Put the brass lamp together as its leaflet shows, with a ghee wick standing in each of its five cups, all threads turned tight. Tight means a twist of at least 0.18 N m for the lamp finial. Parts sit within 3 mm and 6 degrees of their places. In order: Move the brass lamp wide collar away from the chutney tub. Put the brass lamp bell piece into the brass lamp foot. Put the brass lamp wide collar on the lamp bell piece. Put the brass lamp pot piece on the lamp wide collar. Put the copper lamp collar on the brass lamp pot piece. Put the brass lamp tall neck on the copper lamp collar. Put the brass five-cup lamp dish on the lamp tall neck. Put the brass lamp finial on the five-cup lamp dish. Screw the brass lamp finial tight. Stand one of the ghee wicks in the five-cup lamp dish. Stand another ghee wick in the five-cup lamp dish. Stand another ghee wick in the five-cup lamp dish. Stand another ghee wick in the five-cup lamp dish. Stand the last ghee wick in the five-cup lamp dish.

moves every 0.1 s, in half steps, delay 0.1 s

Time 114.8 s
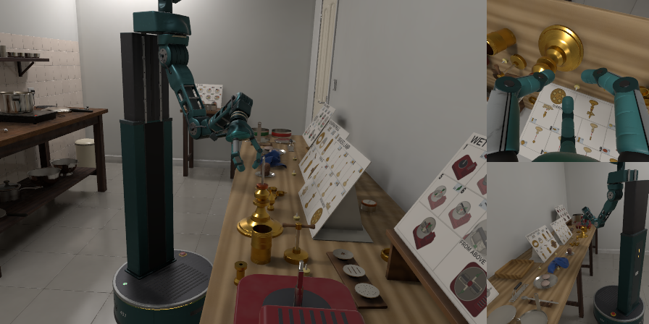C515 R499587547520593469546519587043t500470653i526515652m474515652e457568623

B477502425
B476502422
R498498501 B476502421
B476502421
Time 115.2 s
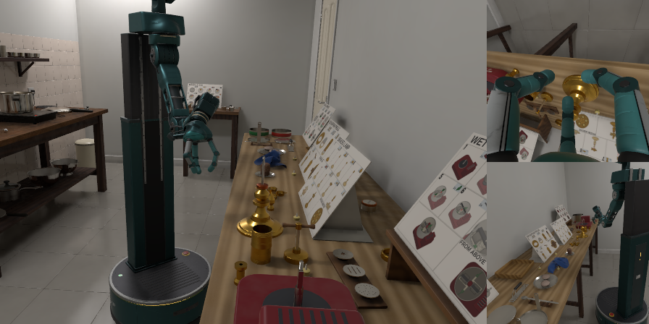C515 R460587537513593465565519574043t500470653i526515652m474515652e437568621

R500500500 B475502420
B475502422
B477502424
B478502428
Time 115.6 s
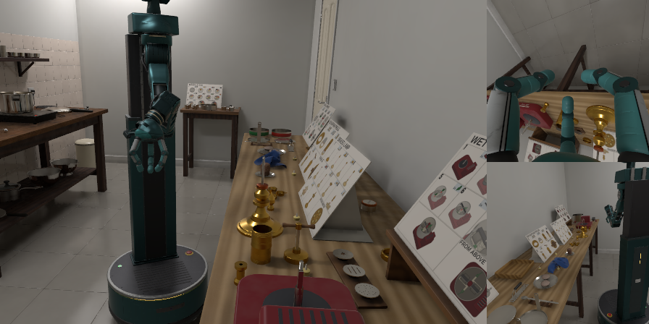C515 R419587536504593463581519556043t500470653i526515652m474515652e416568624

B479502432
B481501438
R503500501 B483501445
B485501452
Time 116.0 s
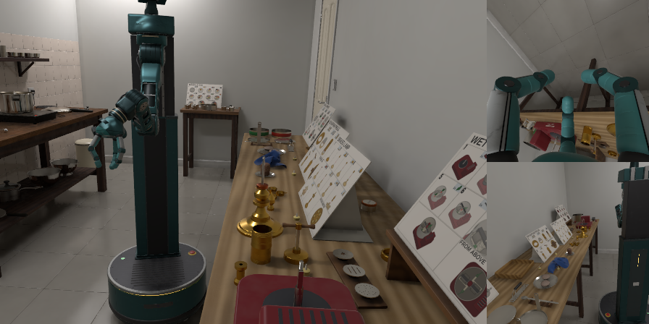C515 R387587543497593463590519540043t500470653i526515652m474515652e401568629

B487501459
R502500499 B490501467
R504500498 B493501476
B496501486
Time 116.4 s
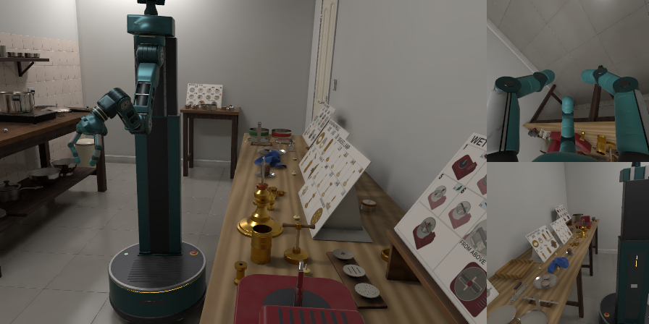C515 R370587550493593463594519530043t500470653i526515652m474515652e393568634

hold
hold
R502500499
hold
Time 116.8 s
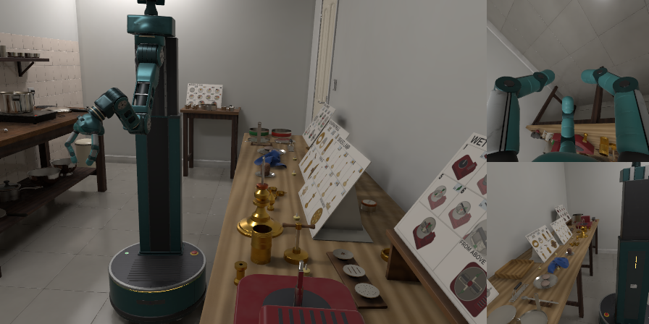C515 R369587550493593464594519529043t500470653i526515652m474515652e393568634

hold
B500500500
B505500495
B518500482
